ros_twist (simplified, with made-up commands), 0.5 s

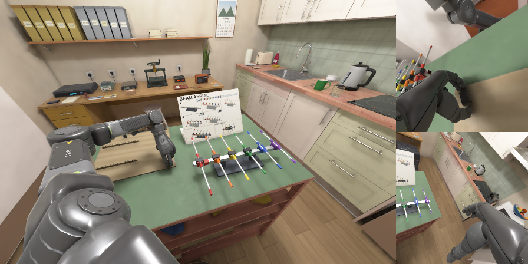R 444 -129 520, 0 0 -100, 100 0 0, 96, tips 15 -12 123, 21 106 124, 4 106 125, -13 107 122, -28 104 102. L 322 474 27, 0 0 -100, 29 96 0, 48, tips 15 -15 124, 24 -78 125, 6 -79 125, -10 -40 66, -22 -39 59. Base. Head 38 36. Camera 74 56 555, 62 50 -61, 62 -79 -2

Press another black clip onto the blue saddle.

right_twist: {linear: {x: 0.000, y: 0.000, z: 0.000}, angular: {x: 0.00, y: 0.00, z: 0.00}}
right_gripper: {position: 0.096}
right_thumb: {thumb_x: 0.000, thumb_y: 0.000, thumb_z: 0.000}
right_index: {index_x: 0.000, index_y: 0.000, index_z: 0.000}
right_middle: {middle_x: 0.000, middle_y: 0.000, middle_z: 0.000}
right_ring: {ring_x: 0.000, ring_y: 0.000, ring_z: 0.000}
right_little: {little_x: 0.000, little_y: 0.000, little_z: 0.000}
left_twist: {linear: {x: -0.001, y: 0.001, z: -0.001}, angular: {x: 0.00, y: 0.00, z: 0.00}}
left_gripper: {position: 0.032}
left_thumb: {thumb_x: 0.000, thumb_y: -0.013, thumb_z: 0.000}
left_index: {index_x: 0.000, index_y: 0.017, index_z: 0.000}
left_middle: {middle_x: 0.000, middle_y: 0.014, middle_z: 0.000}
left_ring: {ring_x: 0.000, ring_y: 0.000, ring_z: 0.000}
left_little: {little_x: 0.000, little_y: 0.000, little_z: 0.000}
cmd_vel: {linear: {x: 0.000, y: 0.000}, angular: {z: 0.000}}
head: {pan: 0.00, tilt: 0.00}
